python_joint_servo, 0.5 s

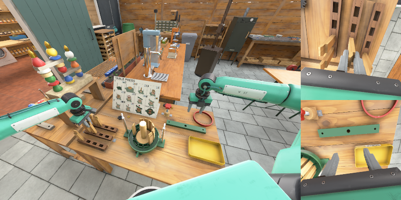R joints 101 74 -107 118 -90 83 -112, 482 -390 222, 0 0 -100, -41 -91 0, 60. L joints 80 50 -92 99 82 -81 -70, 597 279 140, 1 0 -100, -87 49 -1, 13. Torso joints 676. Base. Camera 136 -20 694, 72 -17 -67, -23 -97 0
right.servo_j([1.768, 1.289, -1.866, 2.060, -1.575, 1.452, -1.960])
right.gripper.move(0.060)
left.servo_j([1.394, 0.875, -1.601, 1.723, 1.425, -1.413, -1.226])
left.gripper.move(0.013)
torso.move(0.676)
base.move(0.000, 0.000, 0.000)

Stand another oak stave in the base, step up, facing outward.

right.servo_j([1.769, 1.289, -1.866, 2.059, -1.574, 1.453, -1.960])
left.servo_j([1.410, 0.804, -1.603, 1.913, 1.407, -1.457, -0.823])
left.gripper.move(0.007)
